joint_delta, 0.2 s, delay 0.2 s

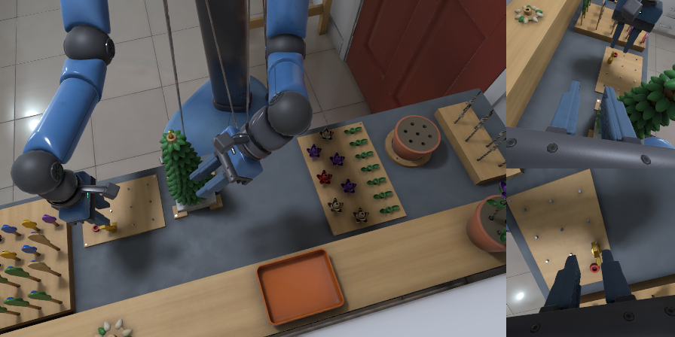R joints -5 39 65 6 -105 80, 644 -144 107, -3 9 -100, 96 28 0, 28. L joints 5 18 106 47 -93 132, 599 96 233, 40 -70 -60, -87 -50 0, 28. Torso joints 641. Base. Camera 867 241 883, -43 -7 -90, -12 99 -2

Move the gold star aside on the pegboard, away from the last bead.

R488508441443559442500 B500500500
